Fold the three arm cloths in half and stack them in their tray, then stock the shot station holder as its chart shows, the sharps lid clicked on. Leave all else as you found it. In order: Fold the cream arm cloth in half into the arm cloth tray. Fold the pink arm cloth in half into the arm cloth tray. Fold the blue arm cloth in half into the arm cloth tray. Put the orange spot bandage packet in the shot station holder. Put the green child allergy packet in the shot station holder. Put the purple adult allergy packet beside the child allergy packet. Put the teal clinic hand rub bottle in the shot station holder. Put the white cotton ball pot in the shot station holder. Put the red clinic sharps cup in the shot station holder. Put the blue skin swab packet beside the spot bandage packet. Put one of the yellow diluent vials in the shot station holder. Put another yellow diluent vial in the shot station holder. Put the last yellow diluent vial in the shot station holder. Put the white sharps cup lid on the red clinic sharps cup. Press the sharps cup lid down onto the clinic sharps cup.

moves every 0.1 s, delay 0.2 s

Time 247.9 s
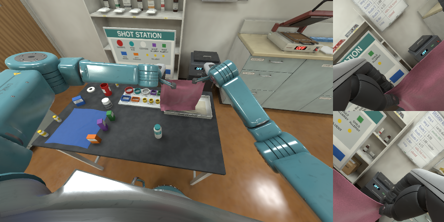C551 R549589376505593537512463592000t514542625i521551626m504549625e581580278 L494589374505593537488537408000t516461625i522450626m504454625e417542317

R515510513 L515510513
R517508512 L516509512
R518507509 L517507510
R518506506501500500500 L518505507
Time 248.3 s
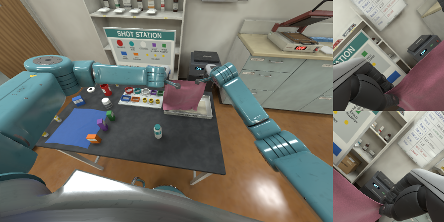C551 R554593381506593537512463592000t514542625i521551626m504549625e581579279 L499593379505593537488537408000t516461625i522450626m504454625e423545319

R518504504 L518504504501500500500
R517504502501500500500 L516504503
R514503502 L514503503e515501501
R510503501 L512502502501500499500e512499501
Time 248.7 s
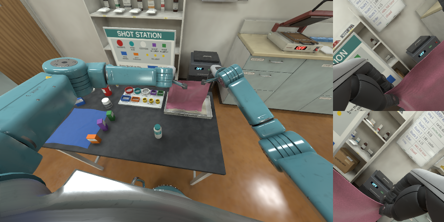C551 R562596385506593538512462592000t514542625i521551626m504549625e583578278 L507596382505593537488538408000t516461625i522450626m504454625e431547320

R509502501 L509501501
R507502501 L506501501501500500500
R504500501501500500500 L504501501
hold
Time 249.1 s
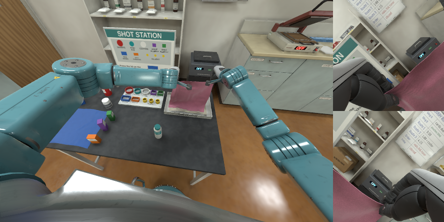C551 R567597385506592538512462592000t514542625i521551626m504549625e585578278 L512597383505592538488539409000t516461625i522450626m504454625e436548321

L500500500
hold
hold
hold
